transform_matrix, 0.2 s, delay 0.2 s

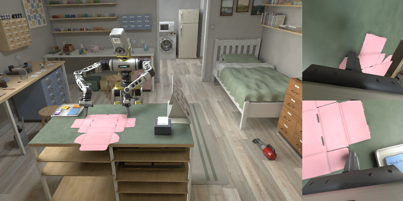R 616 -300 836, 46 -10 -88, -8 -99 7, 0. L 631 66 836, 52 6 -85, 86 -4 52, 0. Base. Camera 2217 257 1704, -91 0 -42, 2 100 -3
right matrix: 0.887 -0.076 0.455 0.616 -0.035 -0.995 -0.098 -0.300 0.460 0.072 -0.885 0.836; gripper: 0.000
left matrix: 0.006 0.855 0.518 0.631 0.998 -0.041 0.055 0.066 0.068 0.517 -0.854 0.836; gripper: 0.000
base: 0.000 0.000 0.000

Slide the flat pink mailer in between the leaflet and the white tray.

right matrix: 0.948 -0.073 0.309 0.543 -0.047 -0.995 -0.089 -0.276 0.314 0.070 -0.947 0.835
left matrix: 0.025 0.923 0.384 0.560 0.997 -0.049 0.052 0.088 0.067 0.382 -0.922 0.835
